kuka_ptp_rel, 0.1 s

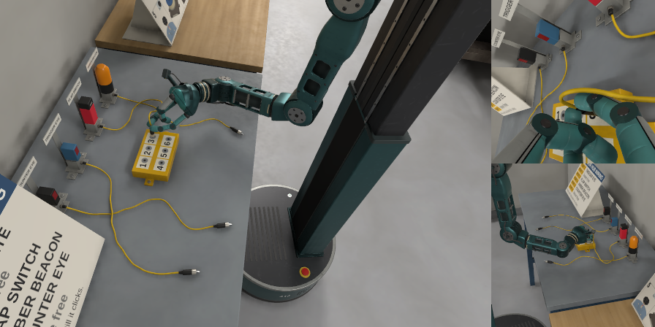R joints 35 -2 83 110 -67 74, 515 -41 83, 79 44 -43, -38 -20 -90, 17, tips 0 29 107, 9 5 154, -9 5 154. Torso joints 751. Base. Camera 409 663 856, -16 -58 -80, -99 10 12

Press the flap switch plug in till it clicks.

GRIP(2.1)
